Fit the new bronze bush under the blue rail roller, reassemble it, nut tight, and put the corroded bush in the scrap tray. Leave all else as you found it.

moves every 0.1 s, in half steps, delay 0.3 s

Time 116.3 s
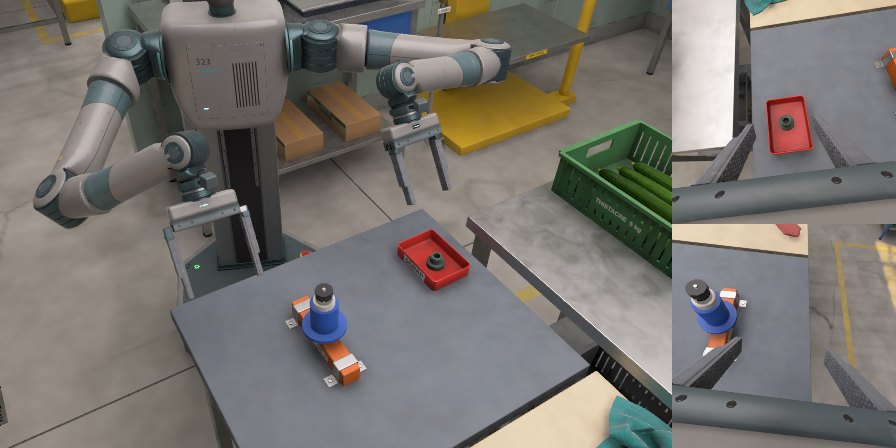C540 R448711459526581447410500456128e357698510 L554710526530582452415501448090e597670613

hold
hold
hold
hold
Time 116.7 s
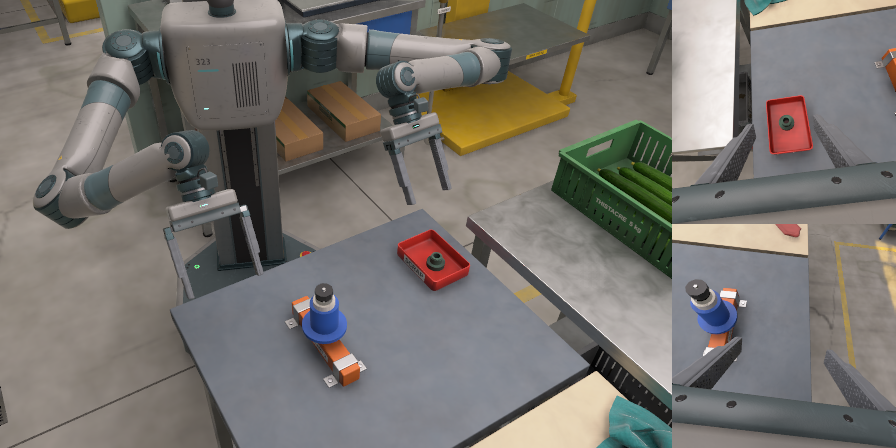C540 R448711459526581447410500456128e357698510 L554710526530582452415501448090e597670613

hold
hold
hold
hold
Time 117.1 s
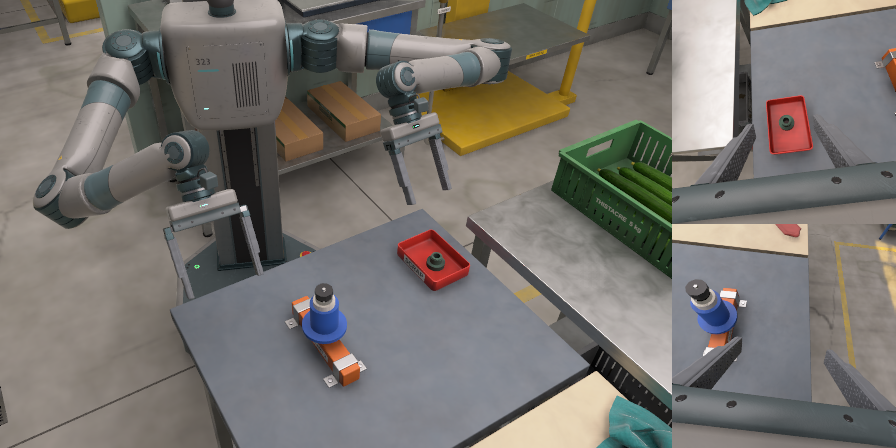C540 R448711459526581447410500456128e357698510 L554710526530582452415501448090e597670613

done
